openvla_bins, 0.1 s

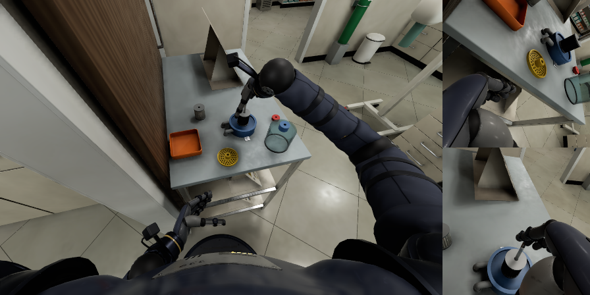R 70 -154 567, -34 44 83, 30 -78 54, 96, tips 15 -12 123, 21 104 125, 3 107 126, -13 106 122, -28 104 103. L -21 184 503, 93 -17 33, 37 42 -83, 96, tips 15 12 123, 21 -106 124, 4 -106 125, -13 -107 122, -28 -104 102. Camera 573, 0 -57 -82

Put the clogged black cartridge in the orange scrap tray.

134 117 136 128 127 132 255 128 128 128 128 128 128 128 128 128 128 128 128 128 128 128 128 128 128 128 128 128 255 128 128 128 128 128 128 128 128 128 128 128 128 128 128 128
